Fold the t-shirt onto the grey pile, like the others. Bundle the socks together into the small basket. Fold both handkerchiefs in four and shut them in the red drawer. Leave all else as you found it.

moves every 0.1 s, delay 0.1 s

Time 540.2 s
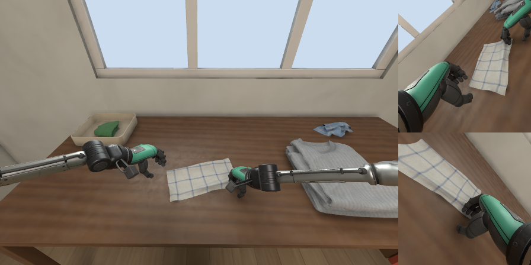C537 R535639343499600500470500596038t515521624i521574625m504574625r488574622l472577609e604543281 L462615348517598513444521420040t515481624i521426625m504426626r487426622l472424609e383548264 E500532

R503501492
R502501493
R502501494
Rt500498501
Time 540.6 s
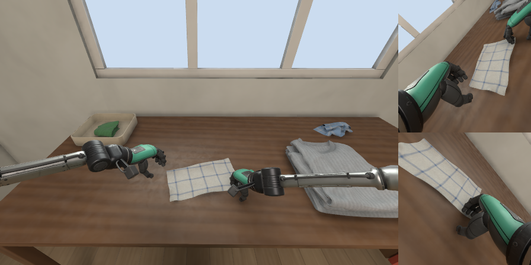C537 R537639340500600500471500596040t515519624i521574625m504574625r488574622l472577609e606543280 L462615348517598513444521420040t515481624i521426625m504426626r487426622l472424609e383548264 E500532

hold
hold
hold
R500498500
R500495501
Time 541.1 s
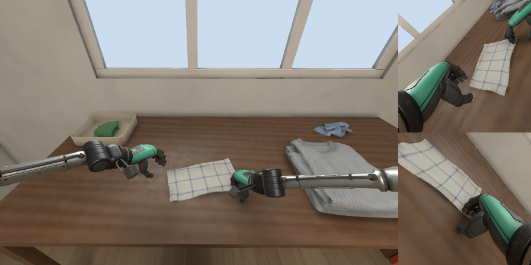C537 R537639339499600500471500596040t515519625i521574625m504574625r488574622l472577609e606543279 L462615348517598513444521420040t515481624i521426625m504426626r487426622l472424609e383548264 E500532

R499491503t500499500
R499488503t500501499
R499487503
R499487503
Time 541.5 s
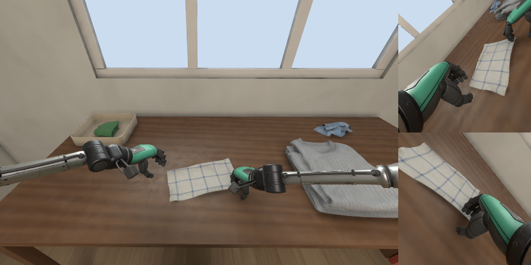C537 R537635340500600500470500596041t515518625i521574625m504574625r488574622l472577609e606542279 L462615348517598513444521420040t515481624i521426625m504426626r487426622l472424609e383548264 E500532

R499489503t500501500
R499492503
hold
hold
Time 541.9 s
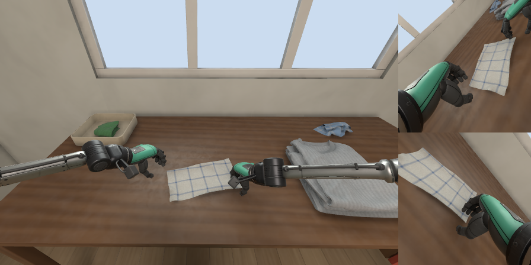C537 R536631341499600500470500596040t515519624i521574625m504574625r488574622l472577609e607540279 L462615348517598513444521420040t515481624i521426625m504426626r487426622l472424609e383548264 E500532

hold
R501502503
R502504506500501500500
R503507510500503500500
R503509512500504500500
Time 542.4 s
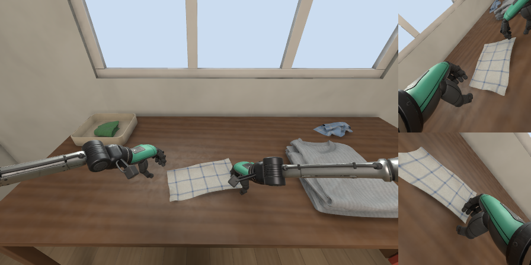C537 R537632343500600500471500596039t515520624i521574625m504574625r488574622l472577609e606540279 L462615348517598514444521420040t515481624i521426625m504426626r487426622l472424609e383548264 E500532

R503508510500503499500
R503505507500502499500e494500505
R501503504500501500500
hold
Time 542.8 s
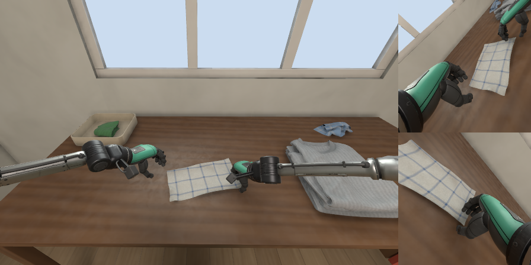C537 R538635347500600500475500597039t515520624i521574625m504574625r488574622l472577609e603541282 L462615348517598513444521420040t515481624i521426625m504426626r487426622l472424609e383548264 E500532

hold
hold
hold
R500502500
R500504500
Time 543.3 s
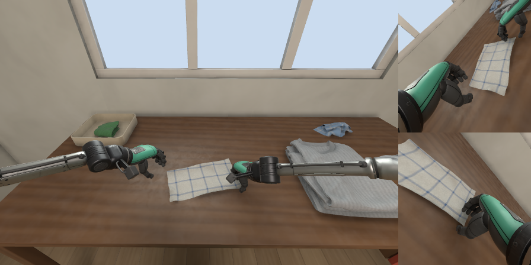C537 R538636347500600500476500597039t515520624i521574625m504574625r488574622l472577609e603542282 L462615348517598513444521420040t515481624i521426625m504426626r487426622l472424609e383548264 E500532

R500504500
R500504500
R500504500
R500504500
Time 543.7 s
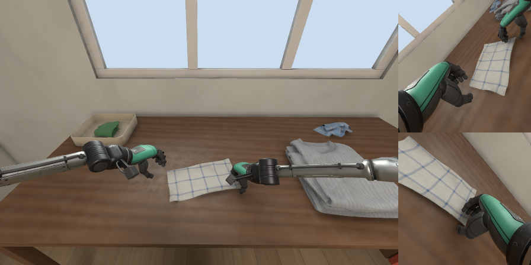C537 R538638347500600500476500597039t515520624i521574625m504574625r488574622l472577609e603543282 L462615348517598513444521420040t515481624i521426625m504426626r487426622l472424609e383548264 E500532

R500505500
R500505500
hold
R500500499
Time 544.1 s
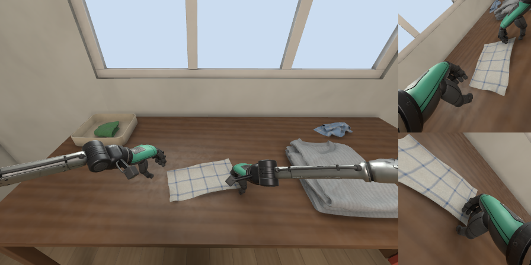C537 R538639348500600500475500597040t515519624i521574625m504574625r488574622l472577609e602544283 L462615348517598514444521420040t515481624i521426625m504426626r487426622l472424609e383548264 E500532

hold
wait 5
R501501500
R501502500m499500500
Rm499500501
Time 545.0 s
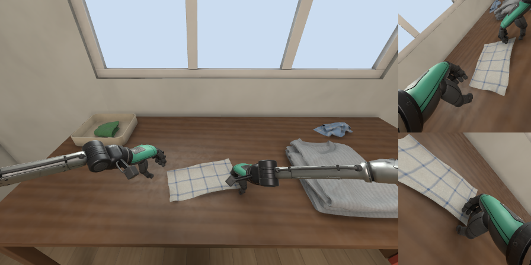C537 R538639348500600500475500597039t515520624i521574625m504574625r488574622l472577609e602544282 L462615348517598514444521420040t515481624i521426625m504426626r487426622l472424609e383548264 E500532

R500502500
Rm500501501
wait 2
Rt500505500i500496500m500495500r500495500l500494500
hold
Ri500496500m500495500r500495500l500494500
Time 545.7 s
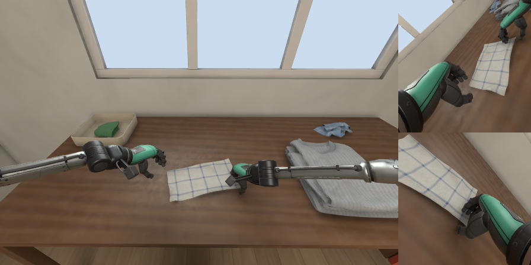C537 R538639348500600500475500597036t515520624i521572625m504571625r488572622l472574609e602544283 L462615348517598514444521420040t515481624i521426625m504426626r487426622l472424609e383548264 E500532

Rt500505500i500496500m500495500r500495500l500495500
Rt500505500m500495500r500495500l500495500
Rt500506500i500496500m500495500r500495500l500495500
Rt500507500i500496501m500495500r500495500l500495500
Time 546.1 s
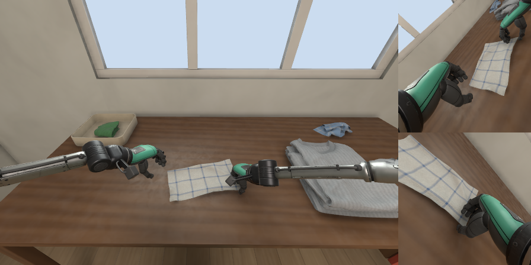C537 R538639348500600500476500597029t515522625i521567625m504565625r488566622l472567609e602544283 L462615348517598514444521420040t515481624i521426625m504426626r487426622l472424609e383548264 E500532

Rt500507499i500496500m500495500r500495500l500495500
Rt500508499i500495500m500495500r500495500l500495500
R501502501t500509499i500494500m500495500r500495500l501495500
Rm500495500r500495500l501496500
